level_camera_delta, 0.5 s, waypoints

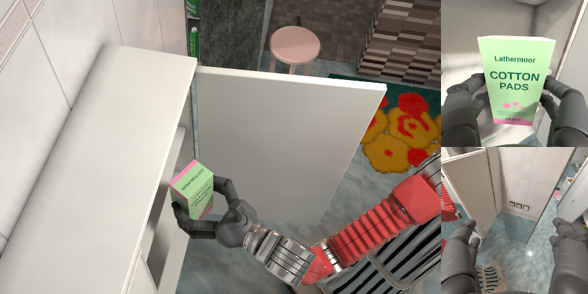R 583 675 897, -87 48 -8, -14 -10 99, 126, tips 18 -74 147, 18 74 147, -18 74 147, -18 -74 147. L -45 829 406, -78 14 61, 62 0 79, 68, tips 18 43 147, 18 -41 147, -18 -42 146, -18 43 147. Camera 1093, 1 84 54, 100 -2 0

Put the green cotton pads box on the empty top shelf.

R500500500 L490445508500499500485t500487499i500521497m500520497r500478497
